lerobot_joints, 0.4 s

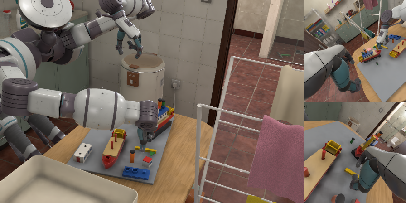R joints -40 139 71 76 139 -72 -79, 818 -184 31, 1 0 -100, -23 97 0, 16, tips 24 33 133, 25 84 135, 8 54 93. L joints 156 45 -79 126 89 -98 80, 583 77 304, 0 0 -100, -100 0 0, 40, tips 21 -17 145, 22 -100 147, 9 -54 93. Torso joints 272. Camera 1316 -1270 891, -36 80 -48, 90 44 7
{"right_j1.pos": -40.4, "right_j2.pos": 139.0, "right_j3.pos": 70.8, "right_j4.pos": 76.2, "right_j5.pos": 138.6, "right_j6.pos": -72.0, "right_j7.pos": -79.3, "right_grip.pos": 13, "right_thumb_x.pos": 24.2, "right_thumb_y.pos": 32.9, "right_thumb_z.pos": 133.0, "right_index_x.pos": 25.5, "right_index_y.pos": 83.8, "right_index_z.pos": 135.1, "right_middle_x.pos": 8.2, "right_middle_y.pos": 54.3, "right_middle_z.pos": 93.0, "left_j1.pos": 155.8, "left_j2.pos": 44.7, "left_j3.pos": -79.0, "left_j4.pos": 125.7, "left_j5.pos": 88.7, "left_j6.pos": -97.7, "left_j7.pos": 80.1, "left_grip.pos": 34, "left_thumb_x.pos": 21.4, "left_thumb_y.pos": -16.8, "left_thumb_z.pos": 145.4, "left_index_x.pos": 22.3, "left_index_y.pos": -99.8, "left_index_z.pos": 147.5, "left_middle_x.pos": 8.8, "left_middle_y.pos": -54.3, "left_middle_z.pos": 92.8, "t1.pos": 272.3}

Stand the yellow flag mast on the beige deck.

{"right_j1.pos": -40.9, "right_j2.pos": 139.6, "right_j3.pos": 70.7, "right_j4.pos": 74.6, "right_j5.pos": 138.8, "right_j6.pos": -73.2, "right_j7.pos": -80.2, "right_grip.pos": 13, "right_thumb_x.pos": 24.3, "right_thumb_y.pos": 32.7, "right_thumb_z.pos": 133.1, "right_index_x.pos": 25.8, "right_index_y.pos": 83.3, "right_index_z.pos": 134.7, "right_middle_x.pos": 8.2, "right_middle_y.pos": 54.4, "right_middle_z.pos": 93.3, "left_j1.pos": 155.9, "left_j2.pos": 44.7, "left_j3.pos": -79.0, "left_j4.pos": 125.7, "left_j5.pos": 88.7, "left_j6.pos": -97.7, "left_j7.pos": 80.2, "left_grip.pos": 33, "left_thumb_x.pos": 21.0, "left_thumb_y.pos": -17.1, "left_thumb_z.pos": 144.9, "left_index_x.pos": 22.5, "left_index_y.pos": -99.4, "left_index_z.pos": 147.0, "left_middle_x.pos": 8.4, "left_middle_y.pos": -54.5, "left_middle_z.pos": 92.3, "t1.pos": 272.3}
